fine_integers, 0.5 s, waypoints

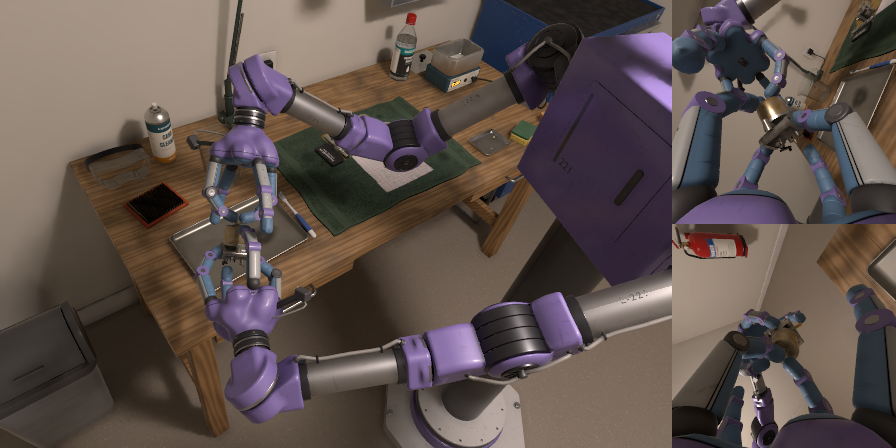R 712 -176 294, 27 70 -67, -91 -6 -42, 2, tips 0 -10 164, 116 0 177, 0 12 164, -116 0 177. L 727 -130 255, -4 -100 0, -95 4 -32, 38, tips 0 27 176, 60 0 179, -3 -30 178, -59 0 178. Camera 782 438 993, -27 -61 -75, -95 30 10
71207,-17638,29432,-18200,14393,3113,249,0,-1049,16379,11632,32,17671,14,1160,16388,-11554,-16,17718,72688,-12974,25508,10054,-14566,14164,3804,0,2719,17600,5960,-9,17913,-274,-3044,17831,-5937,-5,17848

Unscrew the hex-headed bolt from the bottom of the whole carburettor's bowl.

71039,-17932,29656,-21410,8271,80,0,0,1322,14051,11640,32,17664,14,-2251,12762,-11511,-16,17737,72713,-12939,25500,10067,-14556,14165,2310,0,-71,16000,5936,-9,17911,-116,2110,13462,-5943,-5,17842
